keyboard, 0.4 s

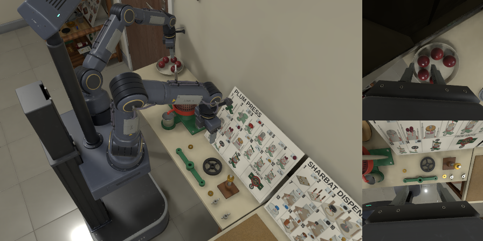R 92 994 743, 0 100 0, 52 0 -85, 74. L -58 1164 1458, 9 100 0, -7 0 -100, 43. Base. Camera 1236, -1 78 63, 100 1 0

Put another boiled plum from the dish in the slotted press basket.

L> d1 f9 s1 z6
